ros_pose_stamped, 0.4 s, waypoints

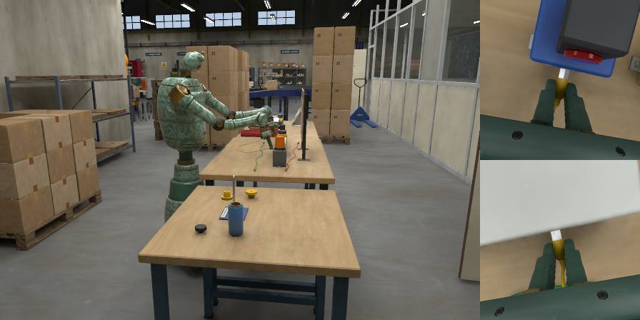R 621 -42 917, 35 1 -94, 2 -100 -1, 13. L 616 442 917, 34 1 -94, 2 -100 0, 13. Base. Camera 788 -2437 1406, -15 96 -23, 99 16 -1
right_pose: {position: {x: 0.6214, y: -0.0419, z: 0.9171}, orientation: {x: -0.984, y: -0.008, z: -0.177, w: 0.005}}
right_gripper: {position: 0.0131}
left_pose: {position: {x: 0.6165, y: 0.4424, z: 0.9172}, orientation: {x: -0.985, y: -0.007, z: -0.174, w: 0.003}}
left_gripper: {position: 0.0131}
base: {forward: 0.0000, left: 0.0000, turn_left: 0.000}

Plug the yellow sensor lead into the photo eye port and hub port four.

right_pose: {position: {x: 0.6210, y: -0.0428, z: 0.9174}, orientation: {x: -0.984, y: -0.009, z: -0.179, w: 0.001}}
right_gripper: {position: 0.0281}
left_pose: {position: {x: 0.6151, y: 0.4412, z: 0.9163}, orientation: {x: -0.984, y: -0.009, z: -0.176, w: 0.003}}
left_gripper: {position: 0.0281}
base: {forward: -0.0005, left: -0.0001, turn_left: 0.000}
